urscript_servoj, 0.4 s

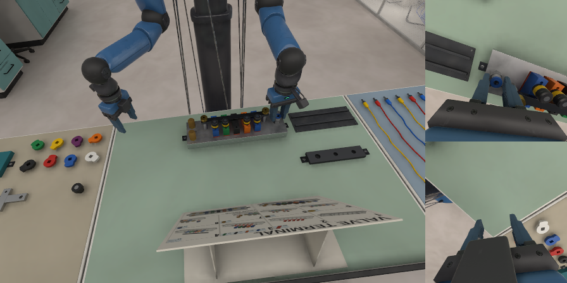R joints 24 -12 108 0 -97 -90, 337 -328 87, 0 0 -100, 92 -40 0, 60. L joints 3 -18 109 0 -91 -169, 324 226 64, 0 0 -100, 24 -97 0, 31. Torso joints 830. Base. Camera 870 23 659, -60 -5 -80, 1 100 -7
servoj([0.4109, -0.2089, 1.8932, -0.0040, -1.6873, -1.5687]) # right
rq_move(92) # right
servoj([0.0440, -0.3082, 1.9015, 0.0020, -1.5910, -2.9423]) # left
rq_move(172) # left
set_torso([0.830])
set_base([0.000, 0.000, 0.0000])

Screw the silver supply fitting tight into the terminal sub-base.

servoj([0.4096, -0.2081, 1.8924, -0.0044, -1.6875, -1.5675]) # right
servoj([0.1032, -0.2973, 1.9894, -0.0034, -1.6961, -2.8953]) # left
set_base([0.000, 0.000, -0.0002])
